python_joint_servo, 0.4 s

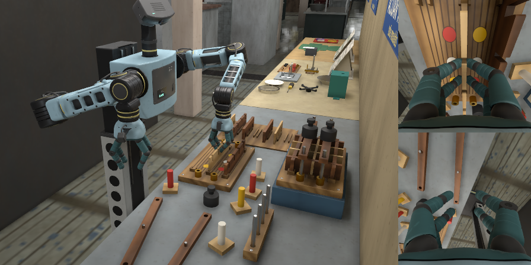R joints 103 114 -81 119 -85 110 -15, 272 -501 217, 0 0 -100, -94 -34 0, 38, tips 19 -27 131, 19 27 131, -19 27 131, -19 -27 131. L joints 103 13 -112 104 -81 66 87, 380 -25 73, -1 -5 -100, 100 0 -1, 1, tips 19 8 130, 19 -9 130, -19 -9 131, -19 8 130. Torso joints 686. Base. Camera 797 -1253 693, -36 85 -39, 92 39 0
right.servo_j([1.792, 1.991, -1.420, 2.074, -1.477, 1.924, -0.255])
right.gripper.move(0.038)
right.move_thumb(0.019, -0.027, 0.131)
right.move_index(0.019, 0.027, 0.131)
right.move_middle(-0.019, 0.027, 0.131)
right.move_ring(-0.019, -0.027, 0.131)
left.servo_j([1.800, 0.223, -1.946, 1.815, -1.406, 1.159, 1.513])
left.gripper.move(0.001)
left.move_thumb(0.019, 0.008, 0.130)
left.move_index(0.019, -0.009, 0.130)
left.move_middle(-0.019, -0.009, 0.131)
left.move_ring(-0.019, 0.008, 0.130)
torso.move(0.686)
base.move(0.000, 0.000, 0.000)

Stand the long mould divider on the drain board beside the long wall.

left.servo_j([1.785, 0.189, -1.960, 1.785, -1.410, 1.168, 1.517])
left.gripper.move(0.000)
left.move_thumb(0.019, -0.013, 0.118)
left.move_index(0.019, 0.025, 0.107)
left.move_middle(-0.019, 0.024, 0.107)
left.move_ring(-0.019, -0.024, 0.107)
